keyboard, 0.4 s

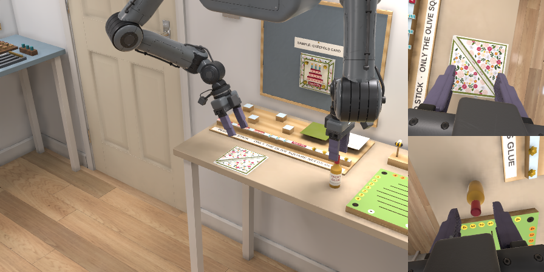R 379 838 1379, 0 100 0, 63 0 77, 50. L 81 849 1574, 37 88 -31, -63 0 -77, 60. Base. Camera 963, -2 48 87, 100 4 0

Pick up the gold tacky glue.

R> f20 s1 x40
